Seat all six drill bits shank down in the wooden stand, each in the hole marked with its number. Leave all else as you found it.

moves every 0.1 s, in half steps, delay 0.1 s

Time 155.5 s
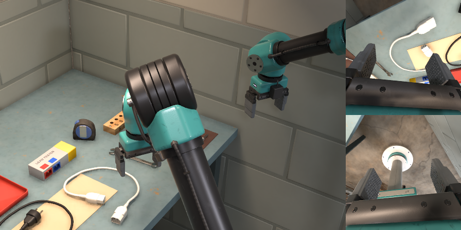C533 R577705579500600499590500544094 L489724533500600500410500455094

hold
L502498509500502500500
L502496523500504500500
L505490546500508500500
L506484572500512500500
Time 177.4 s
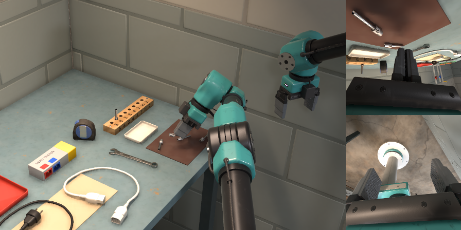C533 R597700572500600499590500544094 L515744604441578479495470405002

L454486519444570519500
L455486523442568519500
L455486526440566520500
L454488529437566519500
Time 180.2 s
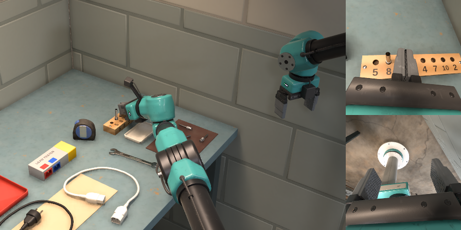C533 R597700572500600499590500544094 L468745640432543560566500575002

L500508500
hold
hold
hold
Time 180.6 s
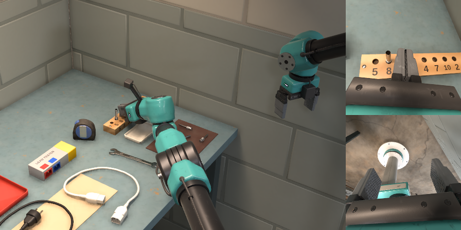C533 R597700572500600499590500544094 L468746640432543560566500575002

hold
L500504500
L500508500
L500510500
L500508500
hold
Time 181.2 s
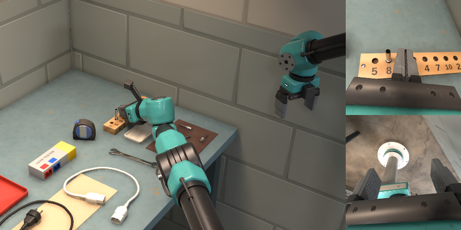C533 R597700572500600499590500544094 L468748640432543560566500575002

hold
L500502500500500500510
hold
hold
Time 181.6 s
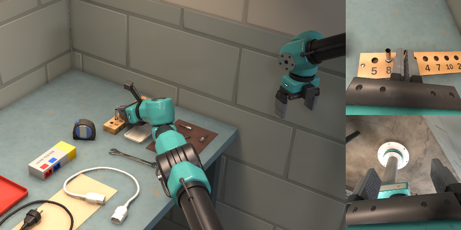C533 R597700572500600499590500544094 L468748640432543560566500575012

L500498500
hold
hold
hold
L510494493
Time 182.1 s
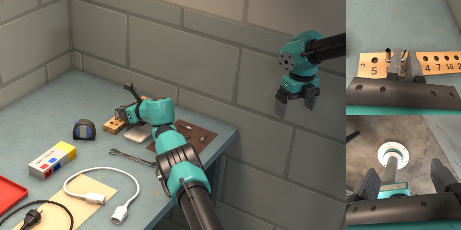C533 R597700572500600499590500544094 L468748640432543560566500575012

L525488484499498498500
L555480477495496494500
L585480477490492490521
L610478483486490485500
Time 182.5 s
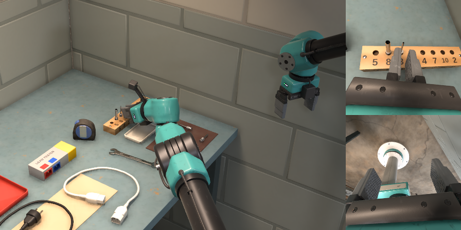C533 R597700572500600499590500544094 L477745636432546557565500576012

L620488491484488479500
L628494492483486478500
L630500491483488478500
L622508489483490478500
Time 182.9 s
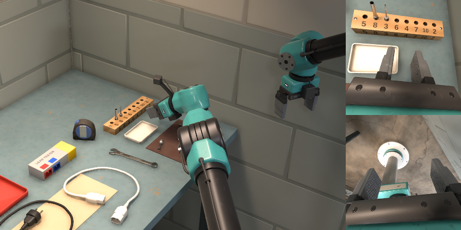C533 R597700572500600499590500544094 L503743634435561546558500582033

L613512491484490479500
L584518492488492484500
L552516493493496490500
R500500500 L522510496496498495500
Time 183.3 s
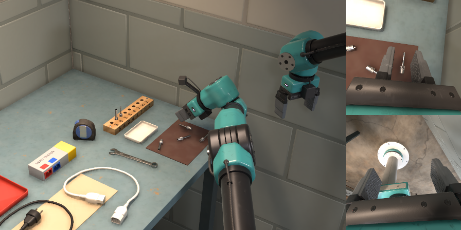C533 R597700572500600499590500544094 L523745632442573536553500585033

L510502500
hold
hold
L499514498
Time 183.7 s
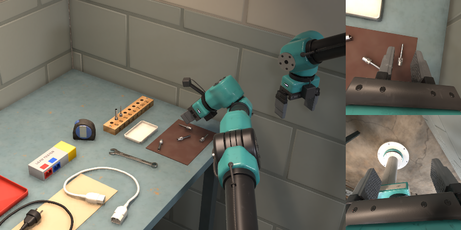C533 R597700572500600499590500544094 L525746632443574535552500585033

L499528498500502500500
L500534500
L500530500
L500524500
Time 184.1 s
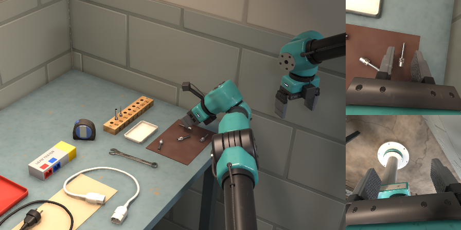C533 R597700572500600499590500544094 L525752632443574535553500585033

L500514500
L500510500
hold
L500502500
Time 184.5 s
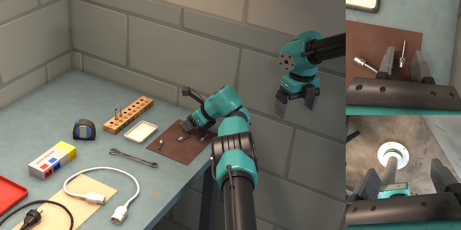C533 R597700572500600499590500544094 L525755632443574535553500585033

hold
L500502500500500500467
hold
hold
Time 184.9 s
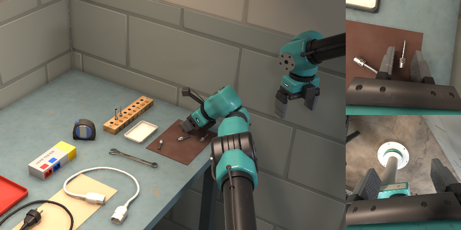C533 R597700572500600499590500544094 L525755632443574536553500585023

hold
hold
hold
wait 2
L500486500
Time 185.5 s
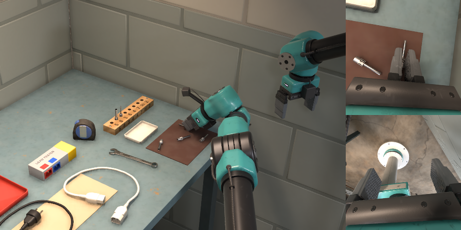C533 R597700572500600499590500544094 L525755632443574536553500585009

L499468496500498500500
L495450474500484500500
L488444444500468500500
L484460415500454500500
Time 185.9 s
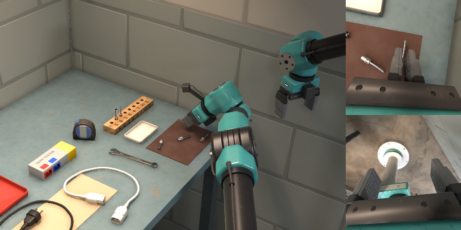C533 R597700572500600499590500544094 L524748628440574531546500589009

L481488397500448500500
L482522402498452501500
L485544416497460500500
L491552452499476498500
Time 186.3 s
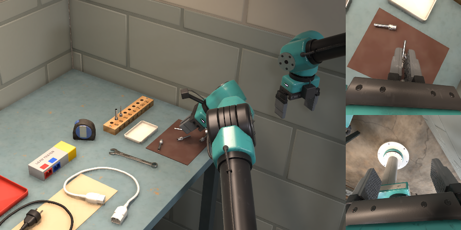C533 R597700572500600499590500544094 L521747608433574509514500599009

L496540481
L500526497
L500512500
L500506500
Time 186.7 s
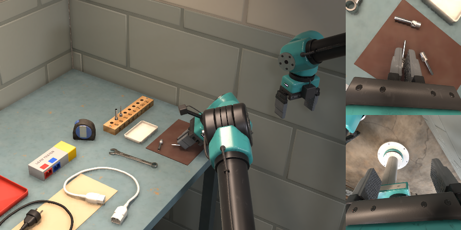C533 R597700572500600499590500544094 L520755604433574505506500600009

hold
hold
L500502500500500500515
hold
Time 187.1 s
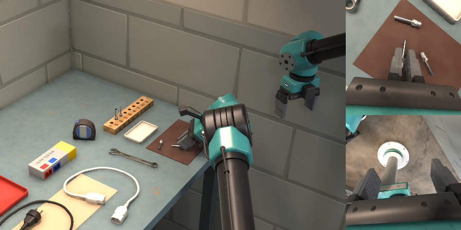C533 R597700572500600499590500544094 L520755604433574505506500600015

hold
hold
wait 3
L501486502
L498472501499500496500
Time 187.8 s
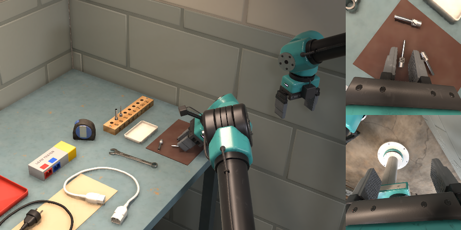C533 R597700572500600499590500544094 L520755604433574505507500600024

L494462502495498476500
L490464503492496456500
L487472502491494437500
L486490501491496427500
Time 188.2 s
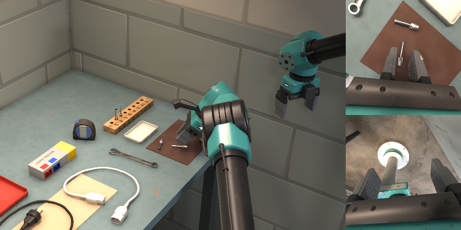C533 R597700572500600499590500544094 L519748604451587500505502600024

L482496503493498420500
L484500502498498420503
L486502501499498421500
L487504500501500427500
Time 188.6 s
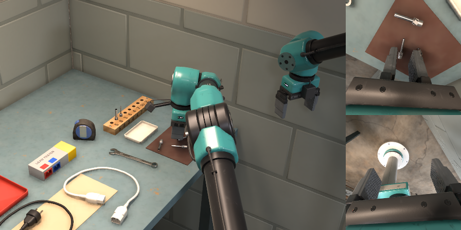C533 R597700572500600499590500544094 L515747604507600497505503600027

L490504497502502446500
L493502498502500466500
L499502498500500483500
hold
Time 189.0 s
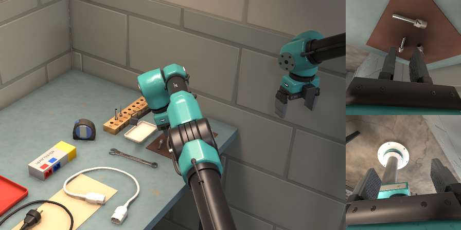C533 R597700572500600499590500544094 L514747604541591498506499600027

hold
hold
L506514498
L513528498500502500500
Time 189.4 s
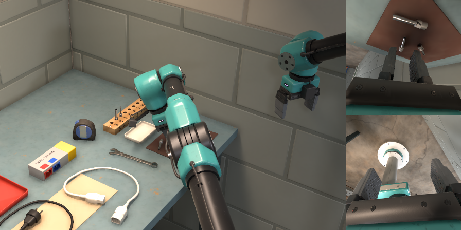C533 R597700572500600499590500544094 L514748604542591498506500600027

L516534498
L516534498
L512526499
L507516500
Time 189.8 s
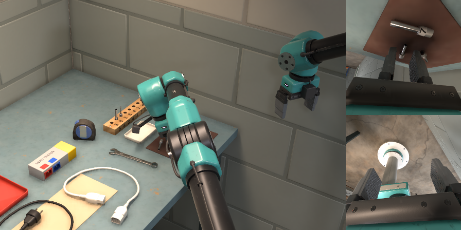C533 R597700572500600499590500544094 L517755604542591497507500600027

L504510499
hold
hold
L502502499499500498473
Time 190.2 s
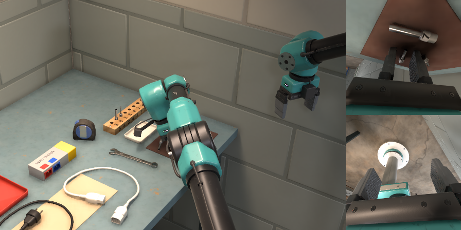C533 R597700572500600499590500544094 L518756604542591497507500600027

hold
L501502502500500500500
hold
hold
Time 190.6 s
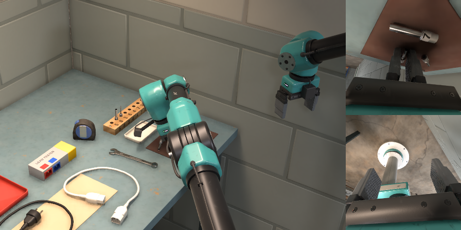C533 R597700572500600499590500544094 L518756603542591497507500600005

hold
hold
hold
L500486500
L495468504502500503500
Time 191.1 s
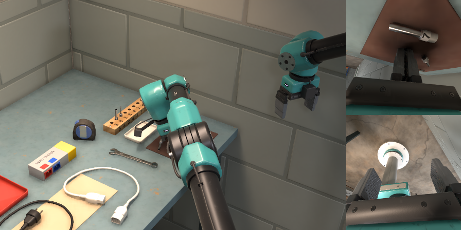C533 R597700572500600499590500544094 L518755604542591497507500600003

L473446510508504521500
L447438519512506543500
L425440530518508561500
L411456538520512574500
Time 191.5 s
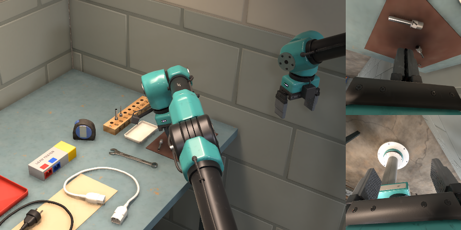C533 R597700572500600499590500544094 L510745606522597502510495599003

L404470539521514579500
L408480541521514579500
L413486540519514576500
L420494540518516571500
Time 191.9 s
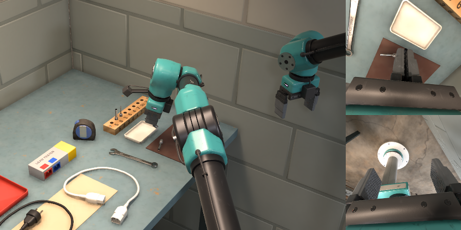C533 R597700572500600499590500544094 L490739614467593517524491597004

L426498538516518565500
L429502535517518562500
L432510536517518560500
L433522537516520555500
